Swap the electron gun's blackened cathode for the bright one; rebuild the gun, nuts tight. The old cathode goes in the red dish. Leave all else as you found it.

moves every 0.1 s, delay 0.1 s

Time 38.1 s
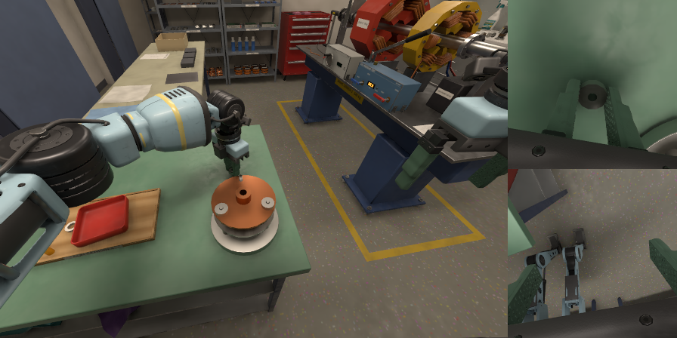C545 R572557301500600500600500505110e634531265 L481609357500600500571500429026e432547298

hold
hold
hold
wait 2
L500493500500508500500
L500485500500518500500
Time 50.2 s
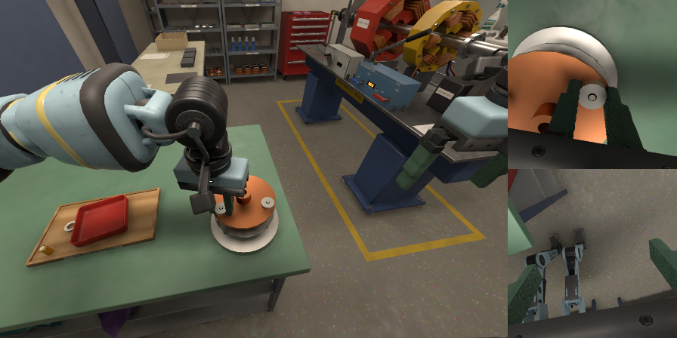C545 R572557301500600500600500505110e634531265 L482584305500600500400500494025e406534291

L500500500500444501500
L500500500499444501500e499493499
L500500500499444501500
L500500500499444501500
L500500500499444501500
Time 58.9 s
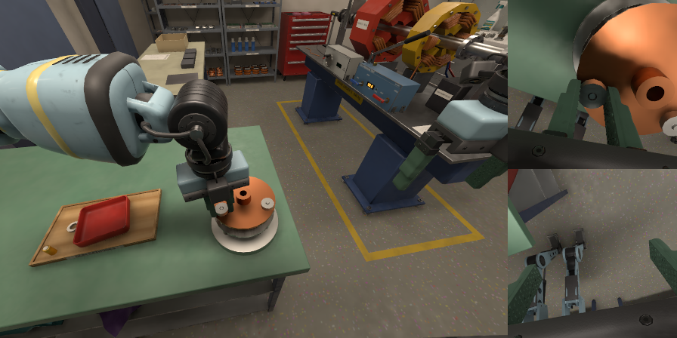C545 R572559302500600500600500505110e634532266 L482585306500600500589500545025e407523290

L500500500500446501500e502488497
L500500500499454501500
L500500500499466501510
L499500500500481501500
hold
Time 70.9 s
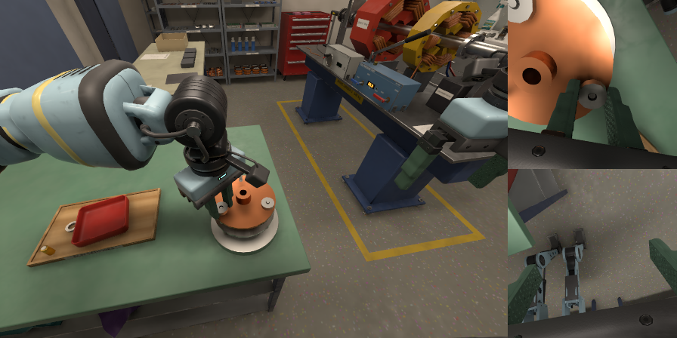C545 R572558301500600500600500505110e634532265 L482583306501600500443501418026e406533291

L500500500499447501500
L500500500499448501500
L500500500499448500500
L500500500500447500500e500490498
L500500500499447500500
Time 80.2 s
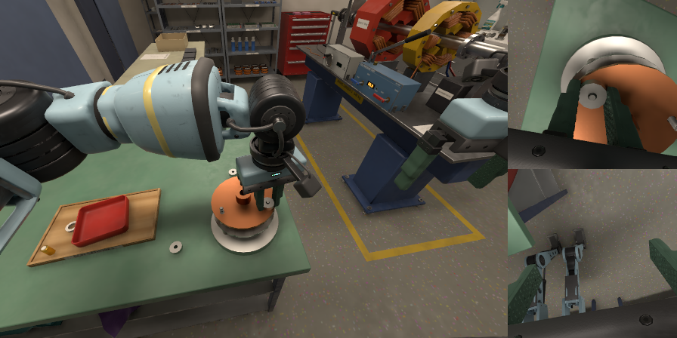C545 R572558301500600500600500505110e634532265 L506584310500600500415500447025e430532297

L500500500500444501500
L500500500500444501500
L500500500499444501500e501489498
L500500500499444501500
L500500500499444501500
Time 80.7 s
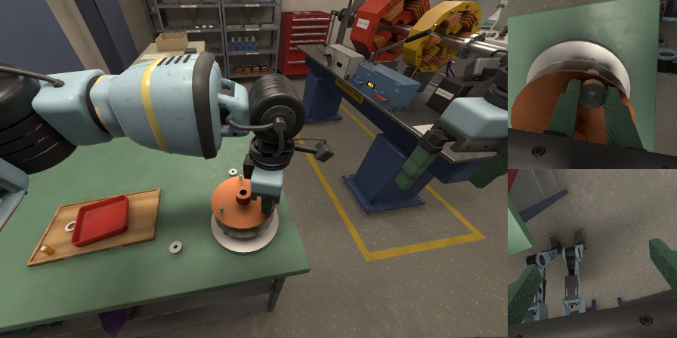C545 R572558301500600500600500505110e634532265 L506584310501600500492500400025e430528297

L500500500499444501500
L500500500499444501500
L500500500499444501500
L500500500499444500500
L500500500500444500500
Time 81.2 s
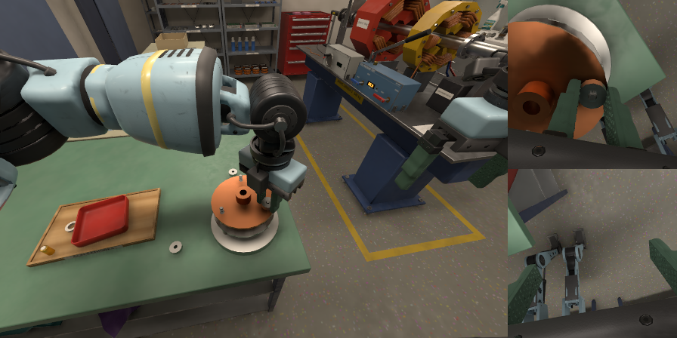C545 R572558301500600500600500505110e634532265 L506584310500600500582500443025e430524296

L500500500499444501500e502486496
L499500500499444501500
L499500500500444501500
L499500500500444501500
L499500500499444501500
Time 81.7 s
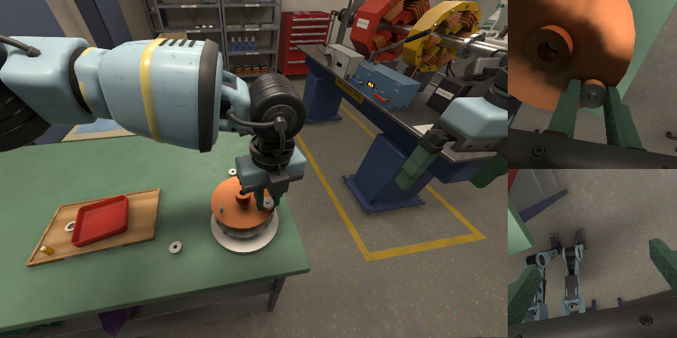C545 R572557301500600500600500505110e634532265 L506584310501600500591499542025e431518294

L499500500499446501500
L499500500499454501500
L499500500499466501510
L499500500499481501500
hold
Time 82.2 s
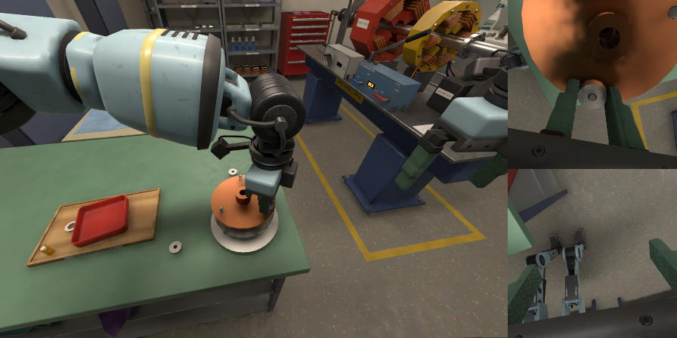C545 R572557301500600500600500505110e634532265 L506584310501600500532499595034e432513292

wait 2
L501500500500500500500
hold
L500500500
hold
L500500500500504500500
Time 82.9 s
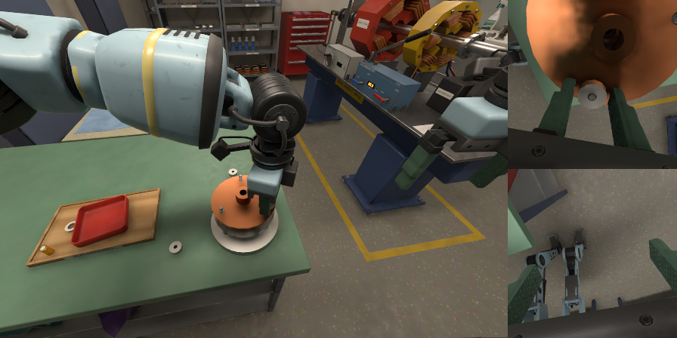C545 R572557301500600500600500505110e634532265 L506584310500600500529500596035e433512292

L500500500500523500500
L500500500500544500500
L500500500501553499500
L500500500501555499500e497509503
L500500500500556500500
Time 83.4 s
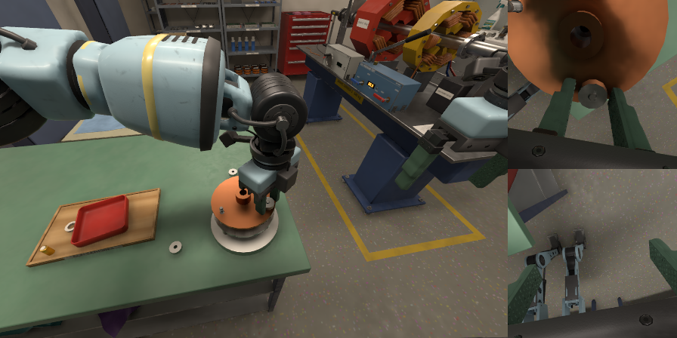C545 R572557301500600500600500505110e634532265 L506584310501600500574500567035e432516293

L500500500500556500500
L500500500500555499500
L500500500500555499500
L500500500501556500500
L500500500501556500500e499506502
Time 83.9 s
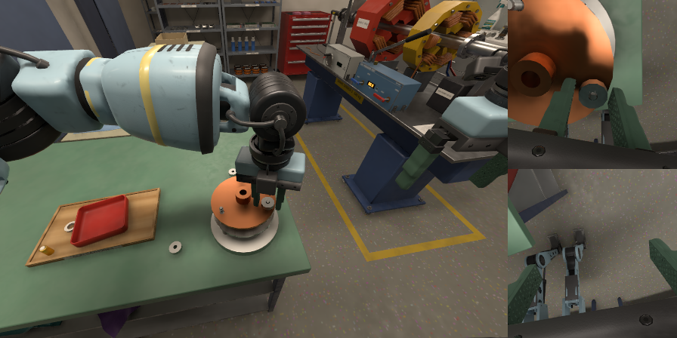C545 R572557301500600500600500505110e634531265 L506583309500600500596499471035e430522295

L500500500500555499500
L500500500500555499500
L500501500500556499500
L500500500501556500500
L500500500501555500500e500505501
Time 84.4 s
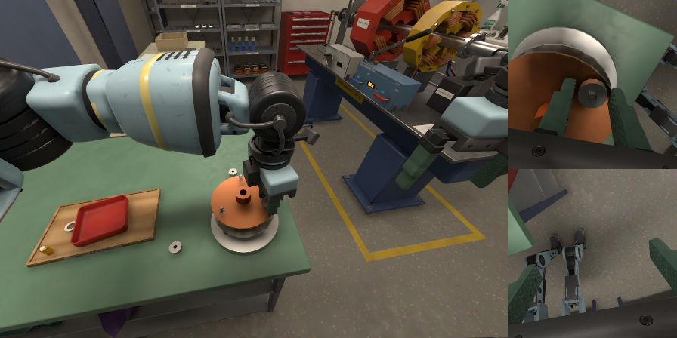C545 R572557301500600500600500505110e634531265 L506583309501600500523500403035e430527296

L501500500500555499500
L500500500500556500500
L499500500500556500500
L500500500500556499500
L500501500500555499500e500505501
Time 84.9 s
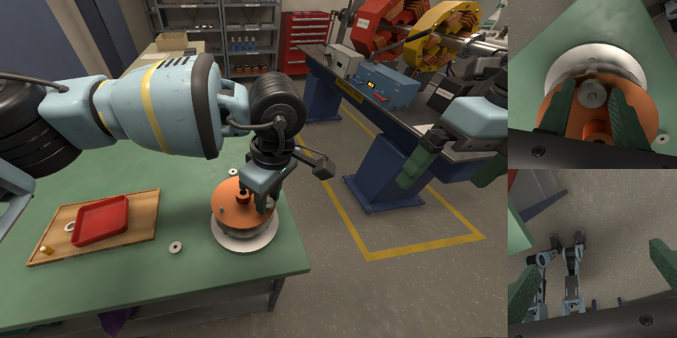C545 R572557301500600500600500505110e634531265 L506583309500600500428500430035e430531297

L500500500501555500500
L500499500501556500500
L500500500500556500500
L500501500500555500500e500504500
L501500500500555499500
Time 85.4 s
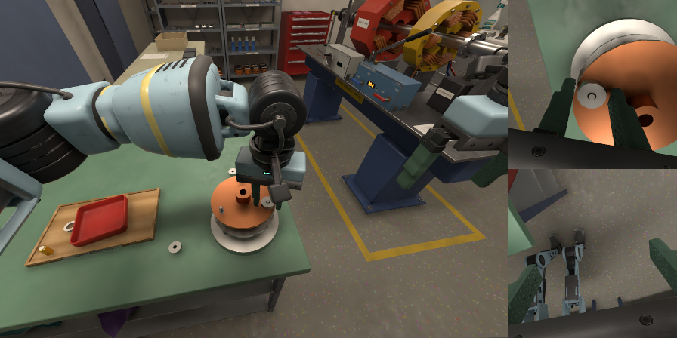C545 R572557301500600500600500505110e634531265 L506583309500600500407500536035e430534297

L501499500500554499500
L500501500500546500500
L500500500501534500500
L500500500501519500500
hold
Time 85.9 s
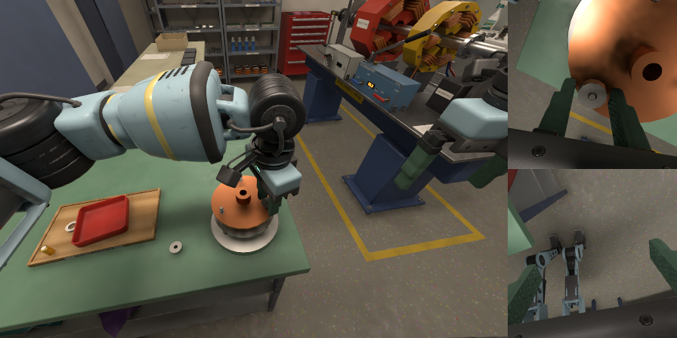C545 R572558301500600500600500505110e634532265 L506584310500600500458500591035e430536298

hold
L500500500500499500465
hold
hold
hold
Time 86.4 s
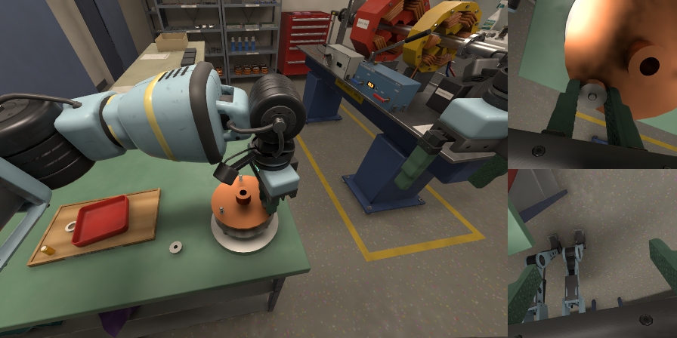C545 R572558301500600500600500505110e634532265 L506584310500600501463500593025e430537298

hold
hold
L500500500499477500500
L500500500499454500500e498493499
L500500500499445500500
L500500500499444500500
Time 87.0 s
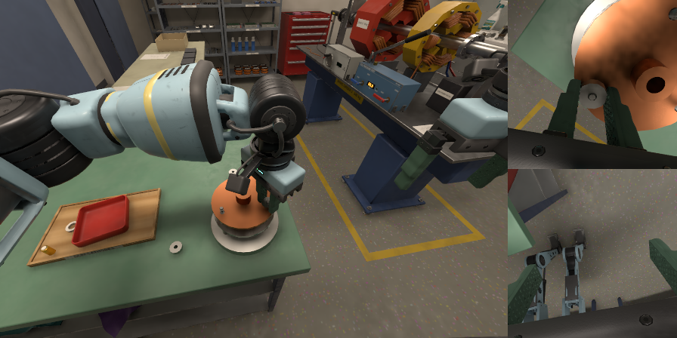C545 R572558301500600500600500505110e634532265 L506584310500600501428500569025e430535298

L500500500499444500500
L500500500499444500500
L500500500499444500500
L500500500499444500500
L500500500499444500500e500492499
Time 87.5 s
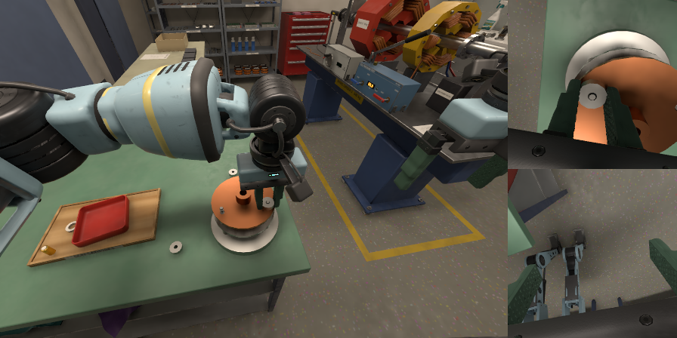C545 R572558301500600500600500505110e634532265 L506584310500600501404500473025e430533297

L500500500499444500500
L500500500499444501500
L500500500499444501500
L500500500499444501500
L500500500499444501500e499491498
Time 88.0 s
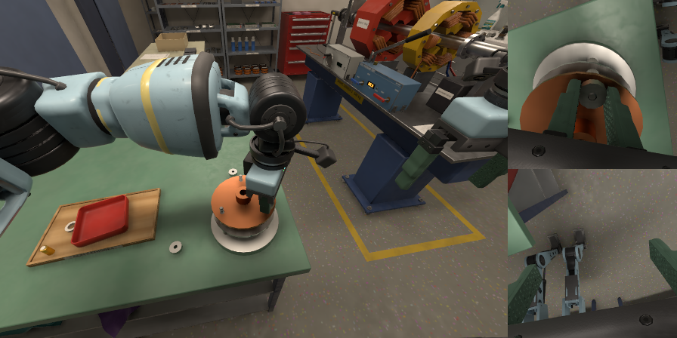C545 R572557301500600500600500505110e634532265 L506584310500600501475501403025e430529297

L500500500499444500500
L500500500499444500500
L500500500499444501500
L500500500499444500500
L500500500499444500500e501490498
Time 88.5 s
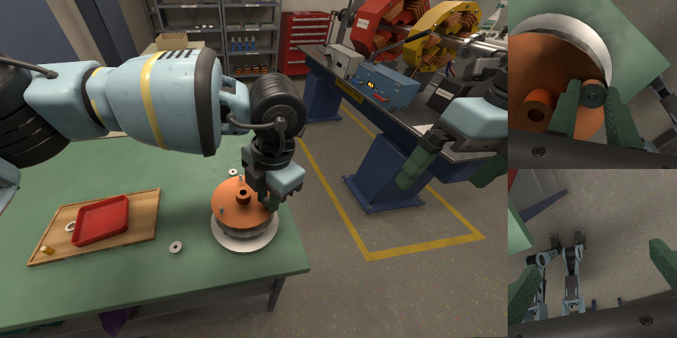C545 R572558301500600500600500505110e634532265 L506584310500600501571500430025e430525296

L499500500499444500500
L499500500499444500500
L499500500499444501500e502487496
L499500500499444501500
L499500500499444501500
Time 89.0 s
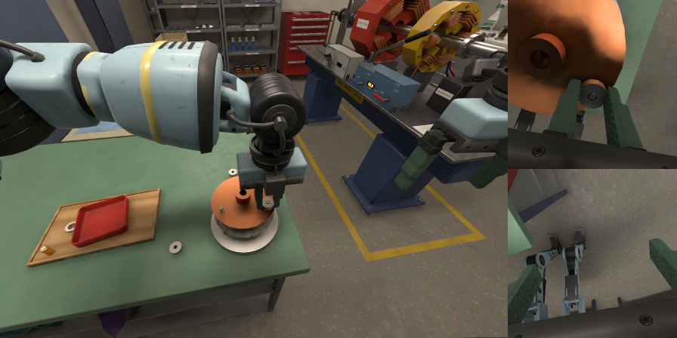C545 R572557301500600500600500505110e634532265 L506583310501600500593499536025e431517294

L499500500499444501500
L499500500499446501500
L499500500499455501500
L499500500499466501510
L499500500499481501500
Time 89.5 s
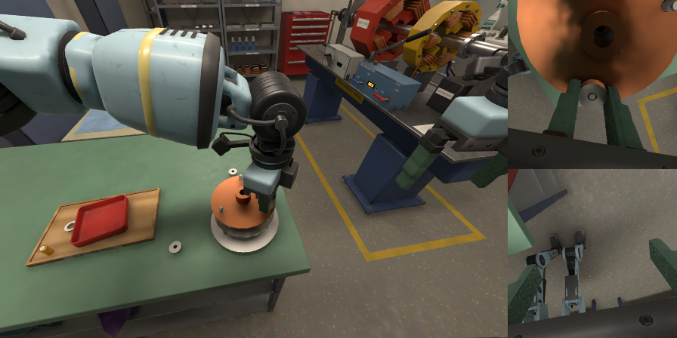C545 R572557301500600500600500505110e634531265 L506583310501600501537499593025e432513292

hold
L500500500500499500500
hold
hold
L500500500500523500500
L500500500500546500500
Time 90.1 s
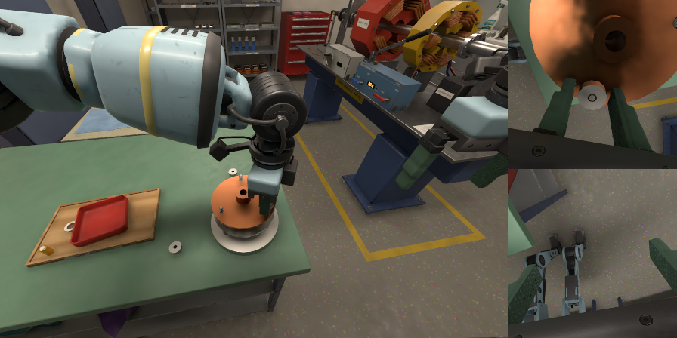C545 R572557301500600500600500505110e634531265 L506583310501600500526500597035e432512292

L500500500500555500500
L500500500500556499500
L500500500501556499500e497509503
L500500500501556500500
L501500500500556500500
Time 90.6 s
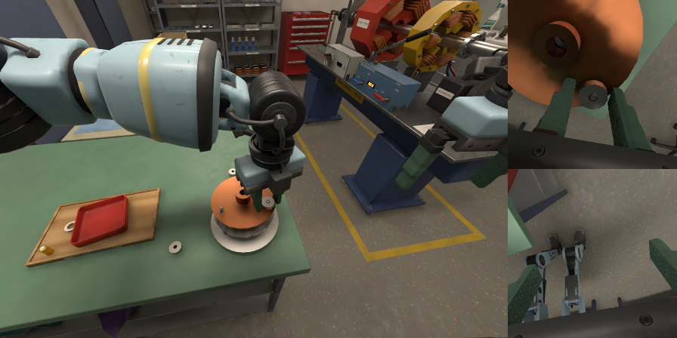C545 R572557301500600500600500505110e634531265 L506583310500600500597500525035e431519294

L501501500500556500500
L500500500500556499500
L499500500500556499500
L500500500501556499500e498505501
L500500500501556499500
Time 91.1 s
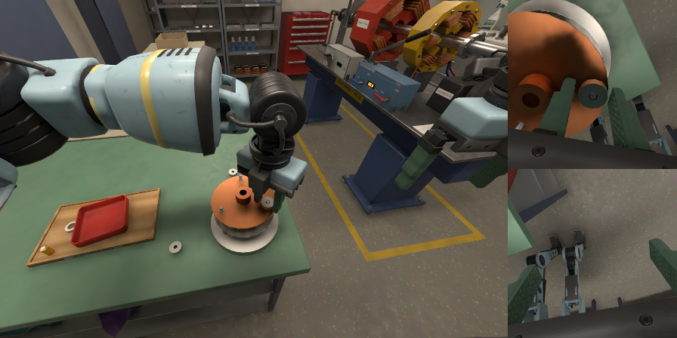C545 R572558301500600500600500505110e634532265 L506583310500600500577500437035e430525296

L500500500500556500500
L500501500500556500500
L500500500500556499500
L500499500500556499500
L500500500501556500500
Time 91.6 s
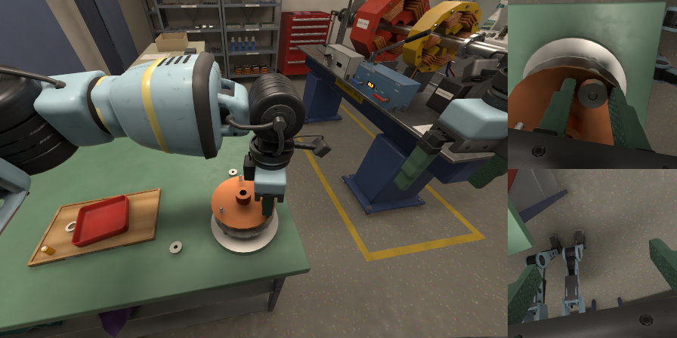C545 R572558301500600500600500505110e634532265 L506584310501600500474500404035e430530297

L501500500501556500500
L500501500500556500500e501505501
L500500500500556499500
L500499500500556499500
L500500500500556500500
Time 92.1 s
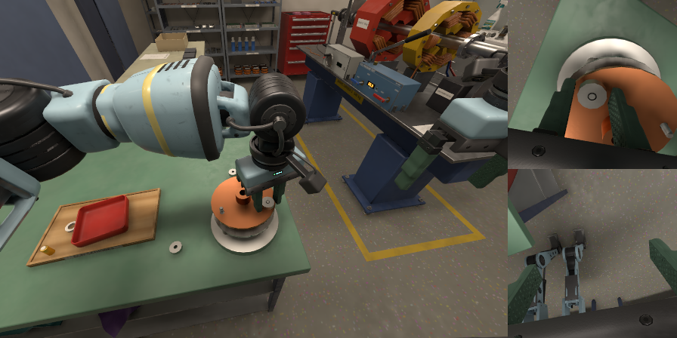C545 R572558301500600500600500505110e634532265 L506584310500600500407500464035e430532297

L500501500501556500500
L500500500501556499500e499501500
L500500500500556500500
L500500500500554500500
L500500500500545500500
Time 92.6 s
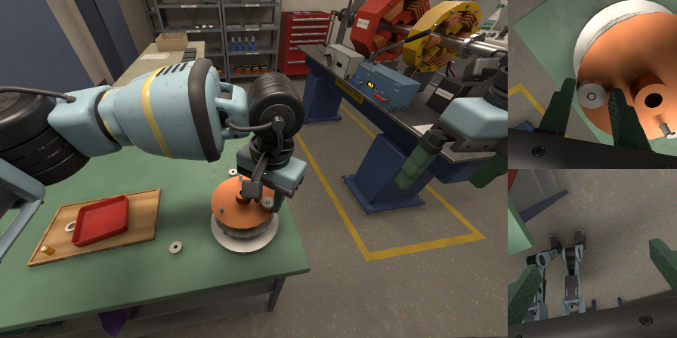C545 R572558301500600500600500505110e634532265 L506584310500600500422500562035e430535298

L500500500500534500500
L500500500500519500500
hold
hold
L500500500500500500465
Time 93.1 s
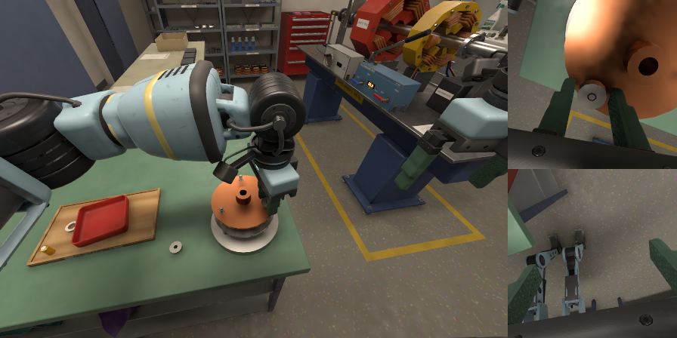C545 R572558301500600500600500505110e634532265 L506584310500600500463500593035e430536298

hold
hold
hold
hold
hold
L500500500500477500500
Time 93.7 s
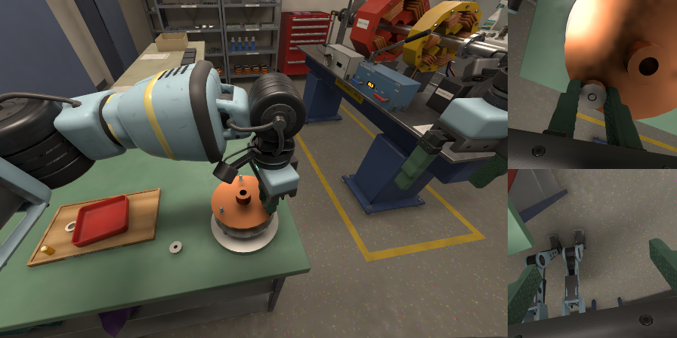C545 R572558301500600500600500505110e634532265 L506584310500600500463500593025e430536298

L500500500500454500500
L500500500500445500500
L500500500500444501500e499492499
L500500500500443501500
L500500500499444501500
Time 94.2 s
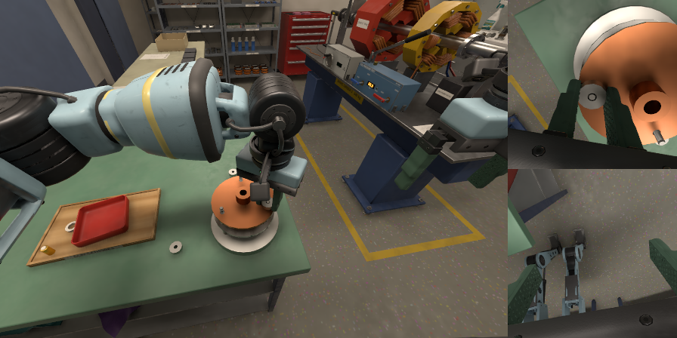C545 R572558301500600500600500505110e634532265 L506584310500600500406500534025e430534298

L500500501499444501500
L500500501500444501500
L499500500500444501500
L499500500500444501500e501492499
L499500500499444501500
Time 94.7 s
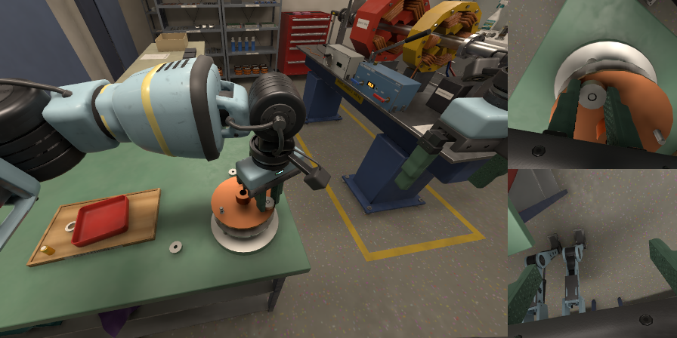C545 R572558301500600500600500505110e634532265 L506583310501600500423501436025e430532297

L499500500499444501500
L499500500499443501500
L499500500499443501500e501489498
L499500500499444501500
L499500500499445501500
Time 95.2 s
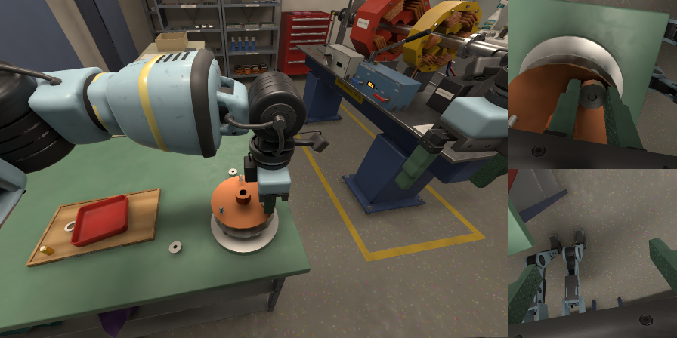C545 R572557301500600500600500505110e634532265 L506583310501600501517501401025e430527296

L499500500499444501500
L499500500499444501500
L499500499499444501500
L499500499499444500500e501489497
L499500499499444500500
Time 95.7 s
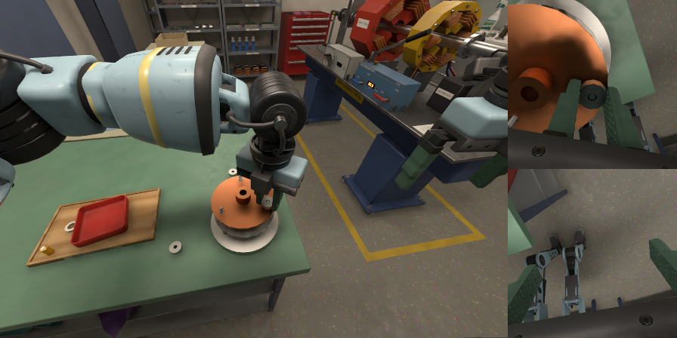C545 R572557301500600500600500505110e634532265 L506583310501600501597500475025e430522295

L499500499499444501500
L499500499499444500500
L499500499499444500500
L500500499498444501500e503488496
L500500499499446501500
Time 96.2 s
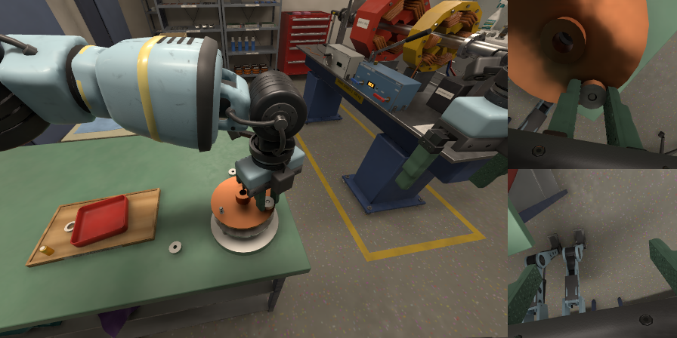C545 R572557301500600500600500505110e634531265 L506583310500600501578499563025e431517294

L500500499499455500500
L500500499499466500510
L500500500499481501500
L500500500
L500500500500499500500
